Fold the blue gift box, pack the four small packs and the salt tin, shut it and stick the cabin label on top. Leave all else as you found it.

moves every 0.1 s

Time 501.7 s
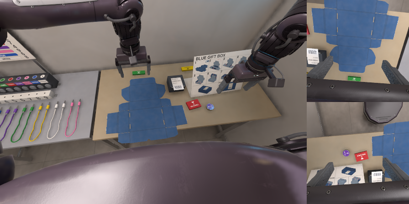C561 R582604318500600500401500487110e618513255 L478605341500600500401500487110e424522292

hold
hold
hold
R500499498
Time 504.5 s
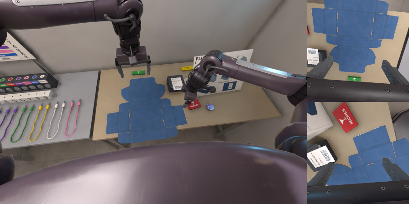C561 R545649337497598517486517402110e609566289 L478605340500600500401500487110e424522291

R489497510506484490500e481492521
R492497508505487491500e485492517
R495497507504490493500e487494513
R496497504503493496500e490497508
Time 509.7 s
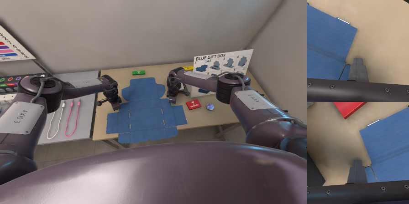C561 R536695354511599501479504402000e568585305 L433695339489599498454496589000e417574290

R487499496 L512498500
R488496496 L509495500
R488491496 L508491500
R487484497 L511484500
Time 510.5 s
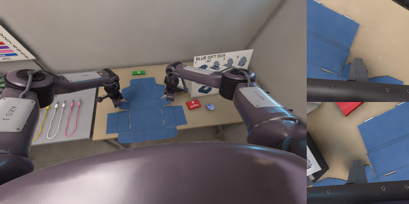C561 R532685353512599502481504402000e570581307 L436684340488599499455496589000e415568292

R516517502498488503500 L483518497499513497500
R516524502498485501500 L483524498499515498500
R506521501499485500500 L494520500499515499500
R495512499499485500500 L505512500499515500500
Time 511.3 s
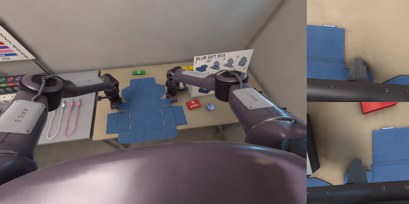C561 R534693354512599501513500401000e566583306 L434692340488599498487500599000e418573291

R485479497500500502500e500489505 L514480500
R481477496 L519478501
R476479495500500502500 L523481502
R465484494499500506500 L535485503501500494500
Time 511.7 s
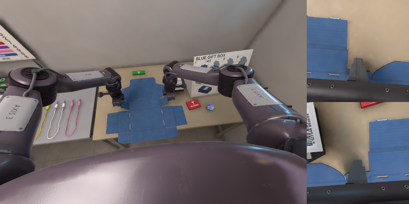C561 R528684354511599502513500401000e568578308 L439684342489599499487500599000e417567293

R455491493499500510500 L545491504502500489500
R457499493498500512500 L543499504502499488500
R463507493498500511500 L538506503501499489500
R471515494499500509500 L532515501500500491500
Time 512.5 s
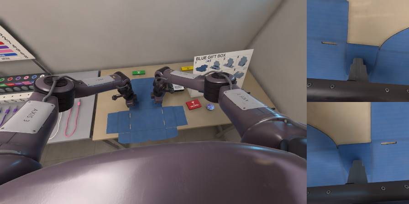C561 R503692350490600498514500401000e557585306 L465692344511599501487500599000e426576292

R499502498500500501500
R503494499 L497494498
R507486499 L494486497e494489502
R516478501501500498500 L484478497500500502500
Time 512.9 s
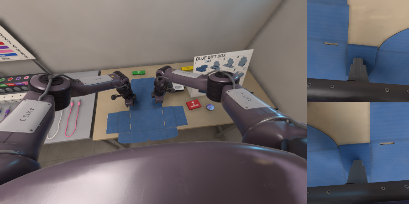C561 R505689350490599499514500401000e560584306 L463688344510599502487500599000e424574292

R525475502501500496500 L475475495499500504500
R534480502501501494500 L466480494499500506500
R540488501500501494500 L461488491499499506500
R544497491500504494500e526493497 L460497480499496505500
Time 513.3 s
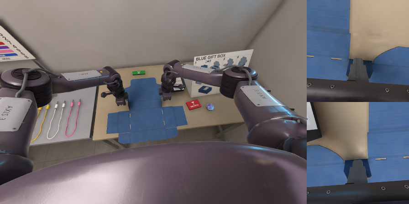C561 R518682351497600500513500401000e570579307 L449681342503600501486500599000e414567291

R544503479501507495500 L462503469499493505500
R545505473501509496500 L463505464500491505500e471497484
R546505472501509496500 L463505462500491504500e472495483
R546506473501509496500 L463506462500491504500
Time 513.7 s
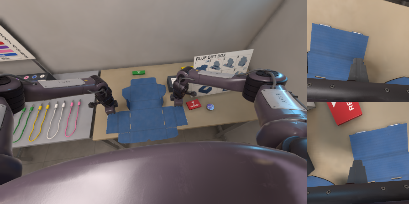C561 R538683342504600502500502400000e588577301 L433683328496600500474499597000e400564283

R545507473500510496500 L463507463500490504500
R542509475500511496500 L465509464500489504500
R537512477501511497500 L469513468500489503500
R525517484501509498500 L480517478500491502500
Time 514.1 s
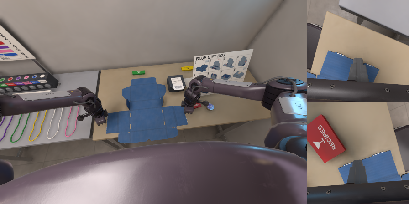C561 R558688331510599501483503402000e601577293 L417688312490600499457497590000e389565274

R512520491500506499500 L491520488500494501500
R504516497500503500500 L497516496500497500500
R501510499 L499510499
R500505499 L501504500
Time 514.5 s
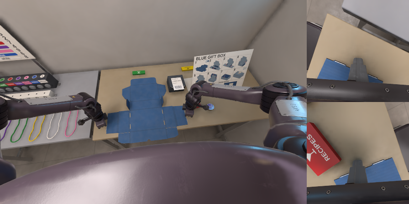C561 R560695329510599501479503402000e600580291 L415694310490599498454497589000e389569273

hold
hold
R497500497 L505500500
R495500495500501500500 L509499502500501500500
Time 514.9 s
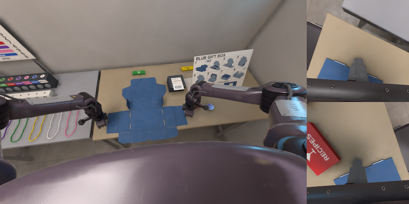C561 R560695329511599501478504402000e600580292 L416694310490599498454497589000e390569273

R491500495 L514499503
R488499496e492500506 L513499502
R488496496 L510496501
R488492497 L509491501
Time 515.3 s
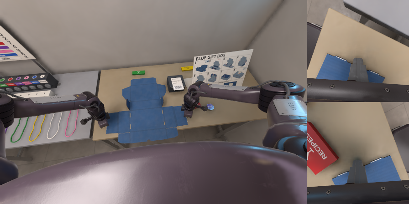C561 R559695328513599501477504403000e599580293 L418694311488599498454496589000e391570275

R487484498 L512484501e499492502
R485479498 L515479501e499488503
R480476498 L519476502
R480479498500499503500 L519480502501502497500
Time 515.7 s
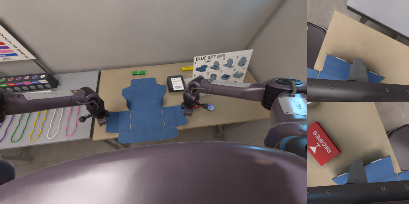C561 R557687328514599501477504403000e600578293 L420686311487599498454495589000e390565275

R497498500499493504500 L502499500500507496500
R516519503498487503500 L483519499499512496500
R517527503498485502500 L483527499498515498500e500516495
R506522502499485501500 L494522500498516499500
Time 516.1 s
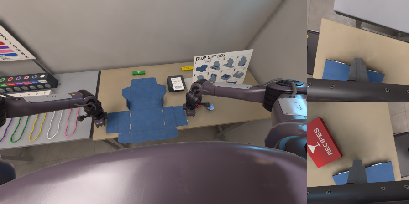C561 R560692329511599501496501400000e601578292 L416692311490599498472499596000e389567273

R495512499499485500500 L504512500499515499500
R491503498499486500500 L509503500499514500500
R491498498499491500500 L509498500500509500500
R490495498 L511494501
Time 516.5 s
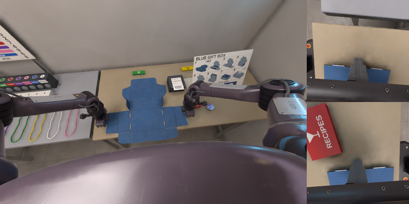C561 R558694329512599501512499401000e598579294 L418694312488599499488500599000e392569275

R487487498 L513486501
R484479498 L516479502
R479477497 L521478502
R474479497 L526481503
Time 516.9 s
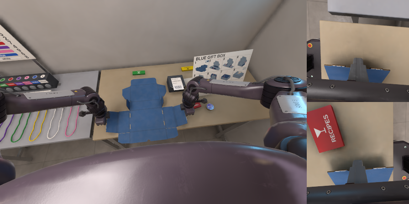C561 R555686329513599501512500401000e599577295 L421685313487599499488500599000e390566276

R467485496500500503500e488498510 L533486504
R462492495e483501512 L539492504500500497500
R469497496 L532497504
R478495498 L521496502
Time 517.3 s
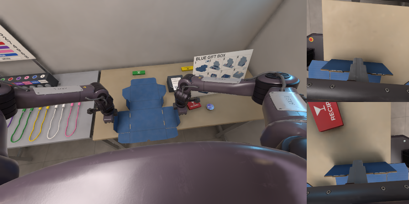C561 R542682327511599501512500401000e594577298 L434682314489599499488500599000e395565280

R490495498 L509495499
R503494498 L497494497
R522491500 L478492495
R535489499 L466489492e480488484
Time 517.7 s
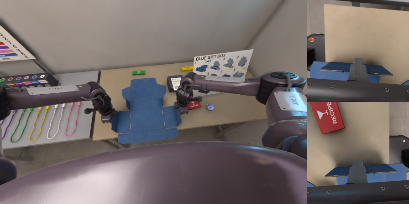C561 R547679327511599501512500401000e596575297 L429679313490599499488500599000e393564278

R530492485500504500500 L474492479501496500500e479489481
R518497468501508500500 L491496465501492500500
R510499457501510500500 L501499456501490500500
R504501455501511500500 L506501454501489500500
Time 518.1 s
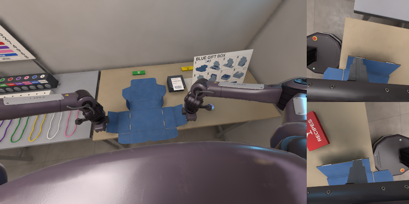C561 R554678314510599501500501400000e607573289 L425678298490599499476498597000e384561269

R490505458501512500500 L518505461501488500500
R478510464501512500500 L529510470501487500500
R477522476501512500500e483518508 L529522482501488500500e518520517
R482531486501511500500 L521531491501490500500
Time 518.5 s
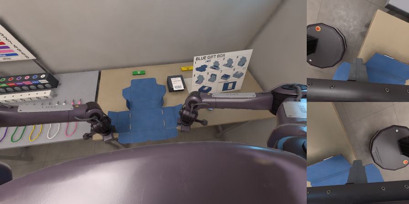C561 R547683302511599501484503401000e605578290 L435683288490600499460497592000e386568270

R490530494501506500500 L512530496500494500500
R496524497501502500500 L505524498500497500500
R499516498 L502516498
R500509498 L500509498
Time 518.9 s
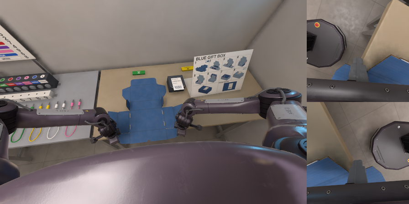C561 R544695300511599502478504403000e600584289 L439694286490599499454497589000e391575272

R500504499 L500504499
hold
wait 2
R500500499
R500501499
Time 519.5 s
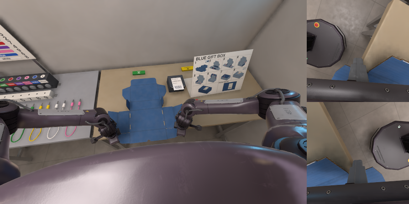C561 R544695300511599502478504403000e600585289 L439695286490599499454496589000e391576272

hold
hold
hold
R500501499
hold
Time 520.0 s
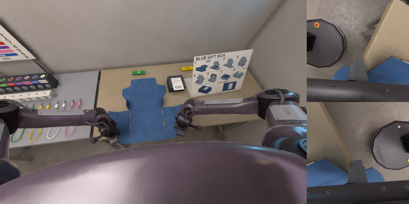C561 R544696300511599502478504403000e600585289 L439695287490599499454496589000e391576272

R500501499
hold
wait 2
R501500499
R501501499
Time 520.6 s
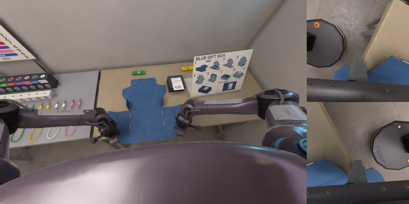C561 R544696300511599502478504403000e599585289 L439695286490599499454496589000e391576272

hold
hold
hold
R500501500
hold
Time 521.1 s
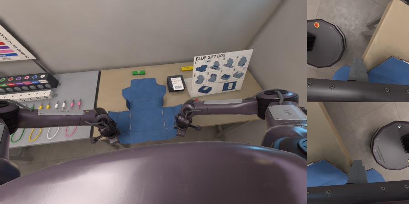C561 R544697300511599502478504403000e599586289 L439695287490599499454496589000e391576272

R500501499
hold
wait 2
R500500499
R500501499
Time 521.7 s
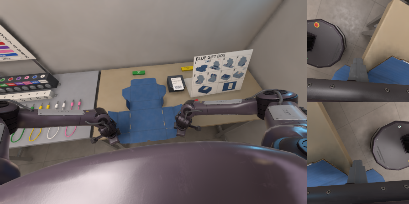C561 R544698300511599502478504403000e599586289 L439695287490599499454496589000e391576272

hold
hold
hold
R500501499
hold
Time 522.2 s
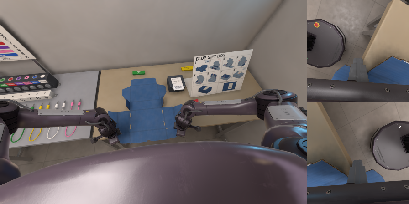C561 R544698300511599502478504403000e599586289 L439695287490599499454496589000e391576272

hold
R500500500
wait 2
R500493497
R500488495500501500500
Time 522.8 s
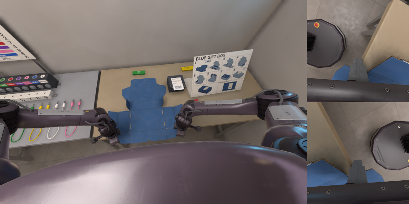C561 R544696299511599502478504403000e599586289 L439695286490599499454497589000e391576272

R500491496
hold
hold
R500499500
hold
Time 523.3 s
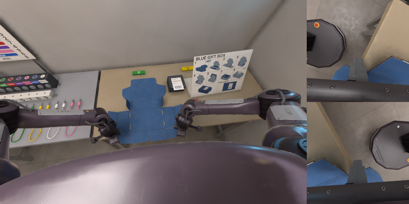C561 R544695299511599501477504403000e600585289 L439695286490599499454497589000e391576272

R497499499 L503499498
R493499498 L507498497
R490500498 L510499498
R489499498 L511499500
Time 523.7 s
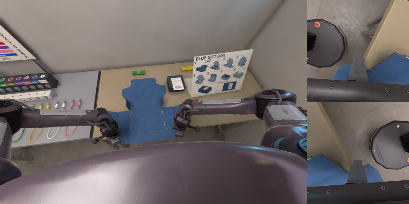C561 R542695298512599501477504403000e598586290 L440695286489599499454496589000e392576273

R490496498 L510495500
R490491498 L510491500
R488484498e499494505 L512484501
R485479497e499493506 L514479502
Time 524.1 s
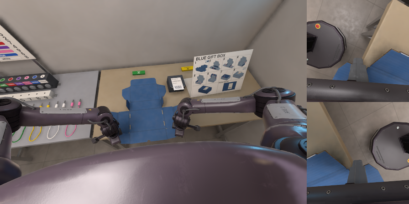C561 R542690298514599502477505403000e597585291 L441690286487599498455496589000e393576274

R482478497e497495506 L517478502
R483483497499499504500 L516482502501501497500
R499500500499494504500 L500500501500507497500e496494499
R516518504498488503500 L483518501499512497500
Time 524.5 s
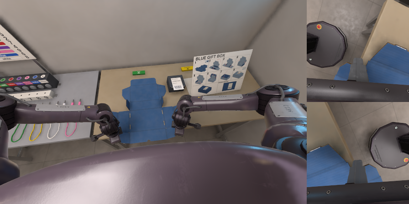C561 R540686298512599502481504402000e598583293 L443686286488599499459496591000e392572275

R516525504498485501500 L483524501499514498500
R505521501498485501500 L494520500499515499500
R495512498499485501500 L504511500499516499500
R491503498499486500500 L509503500499514500500
